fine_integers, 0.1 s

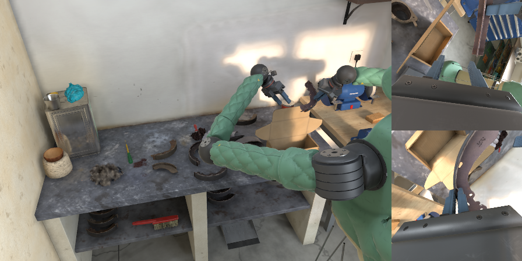R 731 -253 388, 54 17 -82, 40 81 44, 7. L 769 -74 389, -32 -57 -75, -84 -20 51, 55. Base. Camera -413 845 1209, 78 -28 -57, -36 -93 -4
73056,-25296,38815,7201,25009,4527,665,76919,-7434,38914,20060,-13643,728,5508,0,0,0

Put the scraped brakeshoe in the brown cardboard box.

70439,-24061,36342,9252,25023,3530,0,75428,-3089,36075,19602,-15059,2201,5508,-4,5,3
